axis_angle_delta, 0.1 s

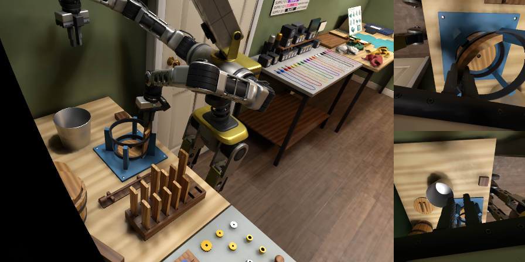R 482 -381 391, 0 0 -100, -96 -28 0, 16. L 335 -67 151, 10 -1 -99, 99 -12 10, 9. Base. Camera 815 708 864, -55 -56 -62, -78 61 14

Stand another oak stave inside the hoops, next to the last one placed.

right position: 0.0 0.0 0.0
left position: 0.0 0.0 0.0; gripper: 2.2
base: 0.0 0.0 0.0
